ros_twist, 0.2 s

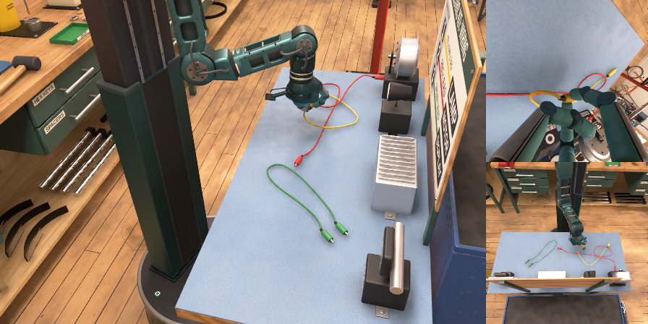R 301 227 63, -5 57 -82, -8 82 57, 21, tips 0 29 104, 12 7 149, -12 7 149. Base. Camera 772 -784 779, -45 63 -64, 84 54 -6

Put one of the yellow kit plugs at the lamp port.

twist: {linear: {x: 0.045, y: -0.002, z: 0.022}, angular: {x: 0.00, y: 0.00, z: -0.92}}
gripper: {position: 0.006}
thumb: {thumb_x: 0.000, thumb_y: 0.000, thumb_z: 0.000}
index: {index_x: 0.000, index_y: 0.000, index_z: 0.000}
middle: {middle_x: 0.000, middle_y: 0.000, middle_z: 0.000}
cmd_vel: {linear: {x: 0.000, y: 0.000}, angular: {z: 0.00}}
